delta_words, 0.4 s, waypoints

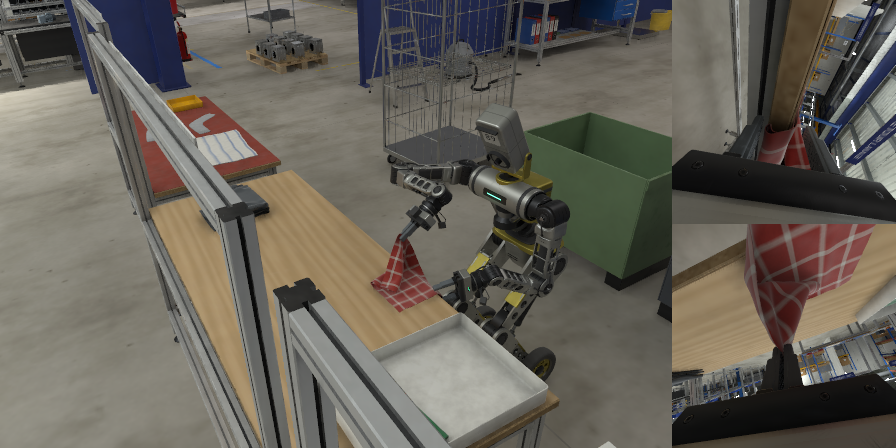R 179 1029 1614, -72 59 -38, 39 -11 -91, 3. L 288 1184 1471, -96 19 -19, -18 -98 -9, 56. Base. Camera 1977, -3 51 86, 100 6 0

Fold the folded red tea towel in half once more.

R right 0 close 2 L left 1 up 4 near 1 tipaway 2 tipright 3 close 3 B500500500
